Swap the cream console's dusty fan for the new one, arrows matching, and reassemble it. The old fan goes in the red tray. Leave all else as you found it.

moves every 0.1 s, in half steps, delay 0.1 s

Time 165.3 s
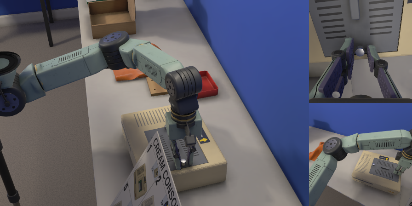C537 R514707462500600500594500535023e468665537

R500500500500382500500
R500502502500382500500
R500502502500384500500
R500500500500384500500
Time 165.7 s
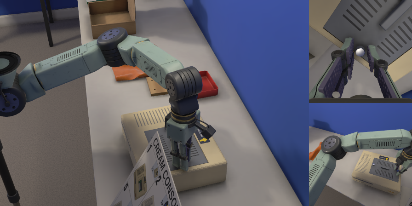C537 R514707462500600500537500593023e467661537

R498500500500384500500
R498500500500380500500
R498500500500382500500
R500500500500382500500
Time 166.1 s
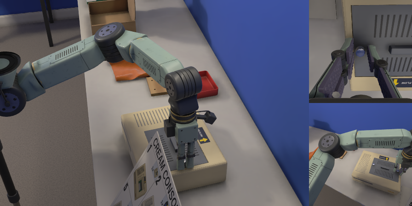C537 R513707462500600500456500590023e465657537

R500500500500382500500
R500500500500384500500e494484499
R500500498500388500485
R500502500500428500500
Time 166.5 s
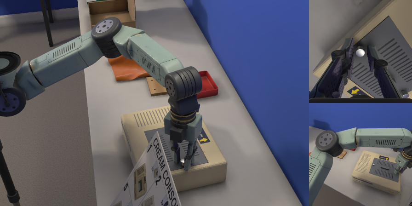C537 R513707462500600500404500528021e464653537

R500500500500470500500
R500500500500492500500
R500500500500504500500
R500500500500544500500
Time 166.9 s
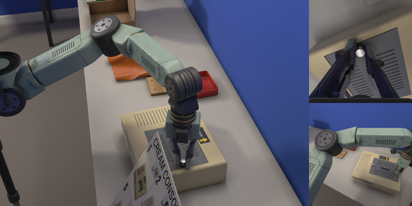C537 R513707462500600500401500515014e464653537

R500500500500590500500
R500500500500614500500
R502500500500618500500
R502500500498622500500
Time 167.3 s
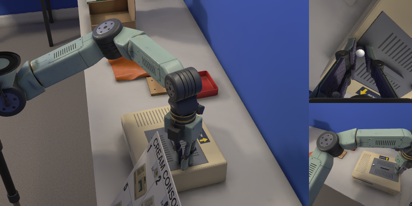C537 R513707462500600501436500576013e465656537

R502500500498620500500
R502500500500622500500
R502500500500620500500
R502500500500620500500
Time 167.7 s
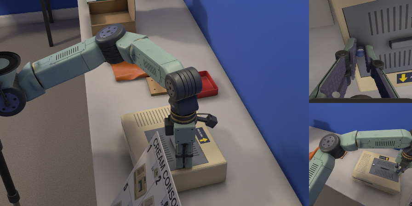C537 R513707462500600500516500599013e467661537

R502500500500618500500
R502500500500620500500
R502500500500620500500
R502500500500620500500
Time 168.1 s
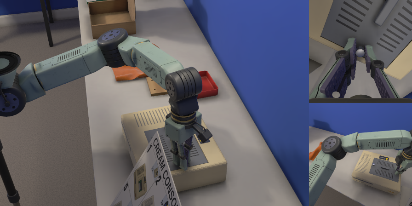C537 R514707462500600500585500553013e468664537

R500500500500612500500
R500500500500574500500
hold
hold
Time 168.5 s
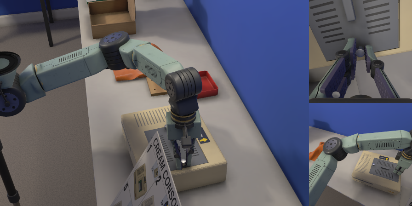C537 R514707462500600500600500503013e468666537

R500500500500500500500
R500500500500500500510
R500500500500498500509
R500500500500490500500
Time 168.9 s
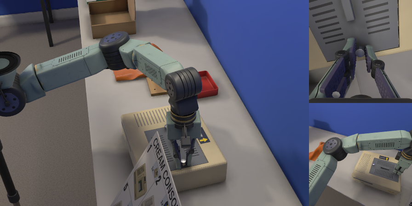C537 R514707462500600500600500503021e468665537

R500500500500452500500e500502500
R500500500500410500500
R500500500498386500500
R500500500498380500500
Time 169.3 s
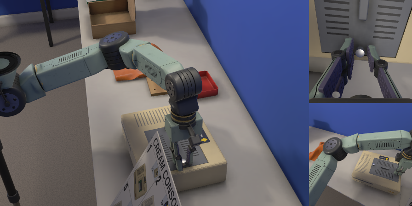C537 R514707462500600500584500554023e468665537

R500500500500384500500
R500500500500384500500
R500498500500380500500
R498500502500382500500
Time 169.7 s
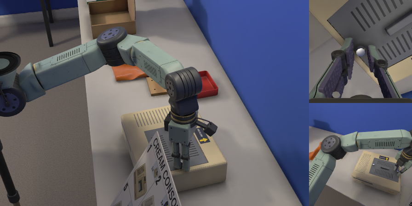C537 R514707462500600500517500599023e467661538

R500500500500382500500
R500500500500382500500
R500500500500384500500
R500500500500384500500
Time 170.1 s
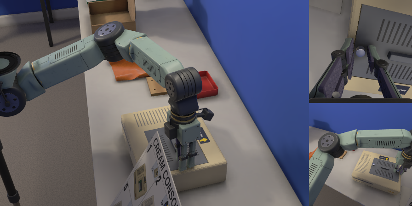C537 R514707462500600500438500578023e465656537

R500500500500384500500e494484499
R500498498498388500485
R500500500500426500500
R500500500500466500500
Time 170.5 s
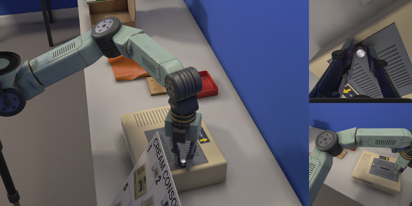C537 R514707462500600500402500518016e464653537

R500500500500492500500
R500500500500504500500
R500500500500546500500
R500500500500590500500
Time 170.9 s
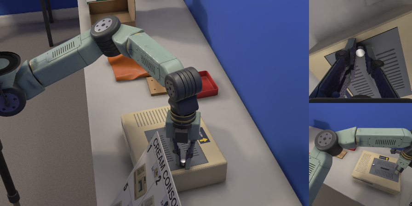C537 R513707462500600500403500526014e464653537

R500500500500612500500
R500500500500618500500
R500500500500622500500
R500500500500622500500
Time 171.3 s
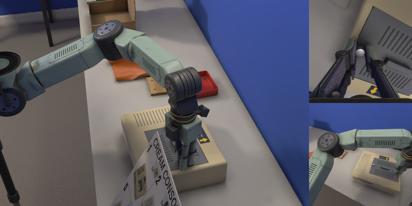C537 R514707462500600500454500589013e466658537

R500500500500618500500
R500500500500618502500
R500500500500620502500
R500500500500620500500
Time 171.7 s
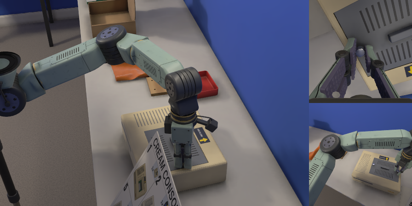C537 R514707462500600500525500597013e467661538

R500500500500622500500
R500500500500620500500
R500500500500620500500
R500500500500610500500
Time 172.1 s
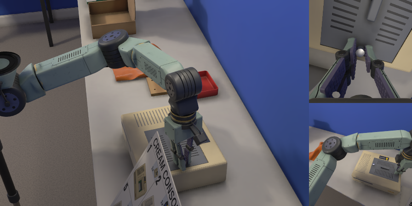C537 R514707462500600500594500534013e468665537

R500500500500574500500
hold
hold
hold
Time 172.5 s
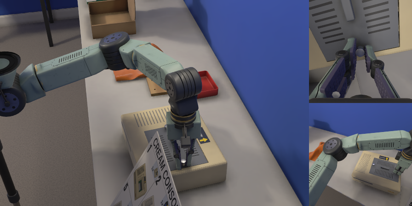C537 R514707461500600500600500503013e468666537

R500500500500498500510
R500500502500488500509
R500500500500450500500e502502498
R500500500500410500500
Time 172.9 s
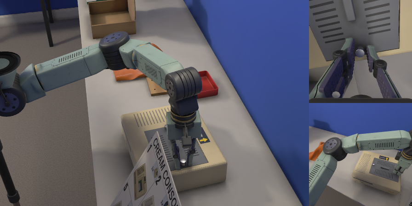C537 R514707462500600500599500517023e468666538

R500500500500388500500
R500500502500384500500
R500498500500382500500
R500500500500382500500
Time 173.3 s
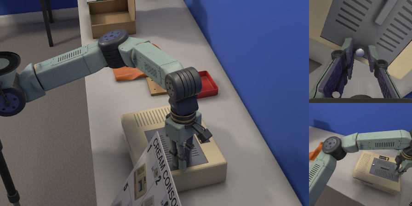C537 R514707462500600500556500583023e467663538

R500500500500382500500
R498500500500380500500
R498500500498384500500
R500498500500384500500
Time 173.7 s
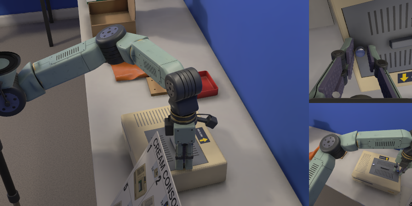C537 R513707462500600500475500597023e466659538

R500500500500382500500
R500500498500382500500
R500500500500380500500
R500498500500390500485
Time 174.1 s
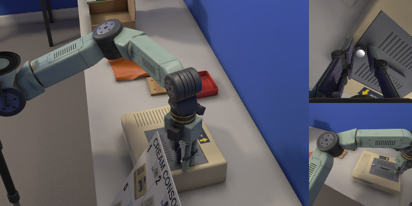C537 R513707462500600500411500546023e464654537

R500500500500428500500e496492501
R500500500500468500500
R500500500500490500500
R500500500500504500500
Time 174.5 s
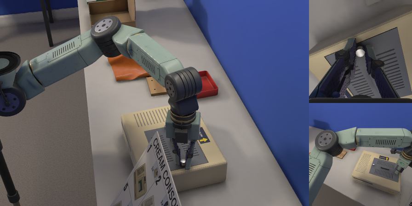C537 R513707462500600500401500514014e464653537

R500500500500546500500
R500500500500590500500
R500500500500616500500
R502500500498620500500
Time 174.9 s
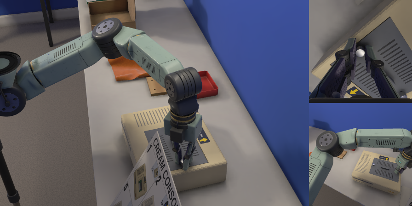C537 R513707462500600501422500562013e465656537

R502500500498618500500
R502500500500620500500
R502500500500620500500
R502500500500618500500
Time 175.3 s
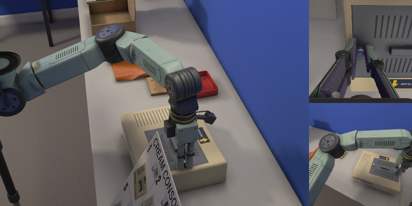C537 R513707462500600500495500600013e466660537

R502502500500618500500
R502502500500620500500
R502502500500620500500
R502502500500618500500
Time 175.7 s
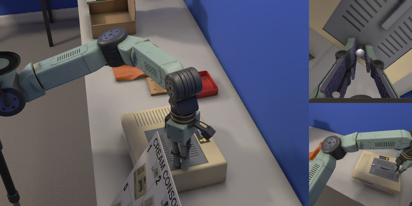C537 R514707462500600500571500570013e467663537

R502502500500620500500
R500502500500610500500
R500502500500574500500
hold
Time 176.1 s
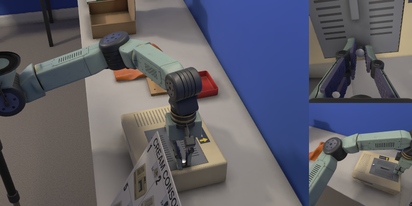C537 R514707462500600500600500505013e468666537

hold
R500502500500500500500
R500502500500500500510
R500502500500498500509
R500502500500488500500
R500500500500450500500e500502500
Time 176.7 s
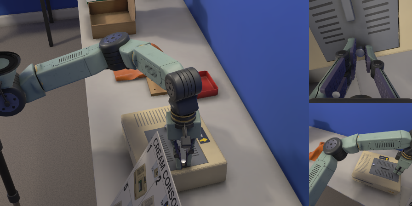C537 R514707462500600500600500504013e468666537

R500500500500410500500
R500500500500388500500
R500500500500384500500
R500500500500382500500
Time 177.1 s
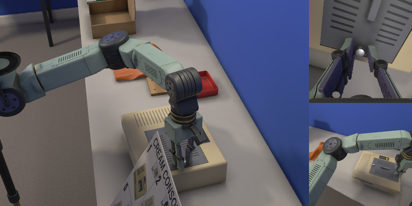C537 R514707462500600500571500570023e468664537

R500500502500382500500
R500498500500382500500
R500500500500382500500
R498500500500382500500
